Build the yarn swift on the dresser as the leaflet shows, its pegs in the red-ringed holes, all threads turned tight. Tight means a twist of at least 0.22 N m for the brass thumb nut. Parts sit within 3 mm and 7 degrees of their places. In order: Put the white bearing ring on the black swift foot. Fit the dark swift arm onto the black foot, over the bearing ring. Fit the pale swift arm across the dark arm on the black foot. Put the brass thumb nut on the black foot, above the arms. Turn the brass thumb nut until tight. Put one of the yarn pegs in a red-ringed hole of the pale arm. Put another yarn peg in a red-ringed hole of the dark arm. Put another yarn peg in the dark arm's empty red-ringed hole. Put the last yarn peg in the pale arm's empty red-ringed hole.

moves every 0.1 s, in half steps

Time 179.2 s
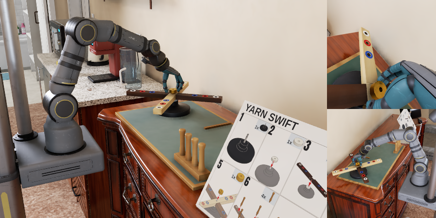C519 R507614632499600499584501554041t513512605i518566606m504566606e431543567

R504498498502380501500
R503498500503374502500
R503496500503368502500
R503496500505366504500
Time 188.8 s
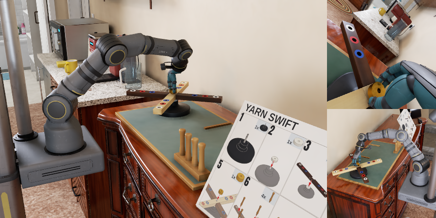C519 R508614632499600500487500599026t512519604i518557605m504558605e454555559

R500500500501632498500t504516496i499491498m500496499
R500500500501628498500
R500500500500622500500
R500500500500616500500
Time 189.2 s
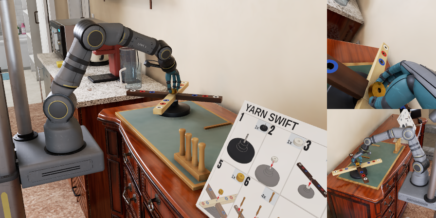C519 R508614632499600500559500581026t512520604i518558605m504559605e436544562

R500500500500612500500
R500500500498614499500t504515496i499489497
R502500501498622499500
R502500501497628498500
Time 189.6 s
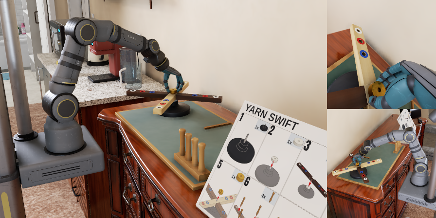C519 R508614632498600501596501527026t513521604i518559605m503559605e429543571

R503498500497632498500
R503498500497632498500
R503498500497634498500e545566588
R503498500497632498500
